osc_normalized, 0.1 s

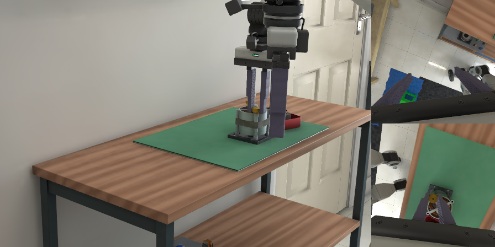R 449 -155 905, 0 0 -100, 92 -39 0, 25. L 408 447 1045, 0 0 -100, 0 -100 0, 128. Base. Camera 432 1514 1343, 12 -95 -28, -99 -13 2

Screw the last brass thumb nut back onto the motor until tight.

[0.000, 0.000, 0.000, 0.000, 0.000, 0.000, 0.38, 0.000, 0.000, 0.000, 0.000, 0.000, 0.000, -1.00, 0.000, 0.000, 0.000]
